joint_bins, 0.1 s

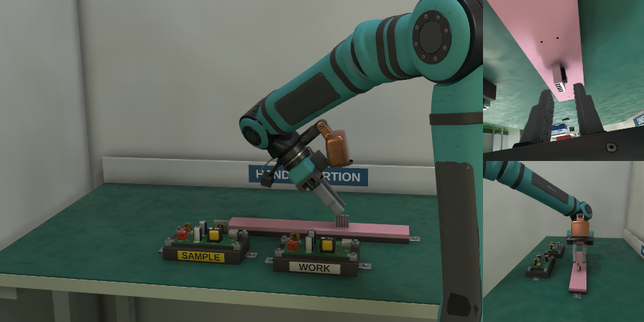R joints -55 3 113 -30 93 137, 433 347 64, 16 -64 -76, 97 24 0, 24. Camera -851 -83 491, 87 44 -24, 44 -90 -2

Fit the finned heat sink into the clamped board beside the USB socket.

128 129 130 128 126 129 57
